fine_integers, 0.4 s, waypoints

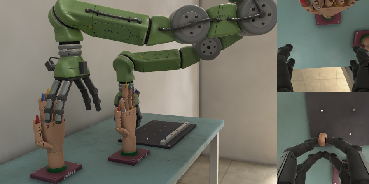R 510 83 856, 0 0 -100, -100 -9 0, 13, tips 18 -14 146, 18 15 146, -18 4 146, -18 -6 146. L 424 449 1007, 0 0 -100, 0 -100 0, 126, tips 18 74 147, 18 -74 147, -18 -74 147, -18 74 147. Base. Camera -144 1014 1185, 53 -83 -16, -84 -54 -3
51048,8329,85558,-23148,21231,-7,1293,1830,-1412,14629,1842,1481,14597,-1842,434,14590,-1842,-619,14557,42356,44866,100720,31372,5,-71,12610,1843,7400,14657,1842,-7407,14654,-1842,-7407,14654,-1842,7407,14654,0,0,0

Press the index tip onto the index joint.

50073,17332,98492,-23051,21326,-33,0,1830,-143,14094,1842,-469,13799,-1842,-1406,13609,-1842,1152,13668,42359,44868,100721,31375,5,-59,12610,1842,7401,14657,1842,-7409,14653,-1842,-7409,14653,-1842,7408,14653,-6,11,2
